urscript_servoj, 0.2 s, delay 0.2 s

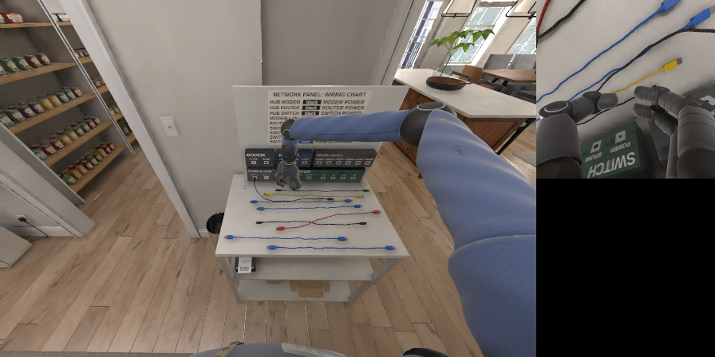R joints 91 25 -108 86 -72 -3 97, 851 -110 99, 7 -4 -100, 57 82 1, 22, tips 0 -23 159, 15 21 160, -15 22 160. Torso joints 845. Base. Head 0 42. Camera 142 -4 807, 74 0 -67, 0 -100 0
servoj([1.5856, 0.4296, -1.8829, 1.5095, -1.2622, -0.0560, 1.6870])
rq_move(218)
set_thumb([0.000, -0.023, 0.159])
set_index([0.015, 0.021, 0.160])
set_middle([-0.015, 0.022, 0.160])
set_torso([0.845])
set_base([0.000, 0.000, 0.0000])
set_head([0.0003, 0.7343])

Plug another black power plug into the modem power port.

servoj([1.5606, 0.5584, -1.8617, 1.5689, -1.3015, -0.0886, 1.9016])
set_index([0.015, 0.022, 0.160])
set_torso([0.851])
set_base([0.000, 0.000, -0.0001])
set_head([0.0021, 0.7326])
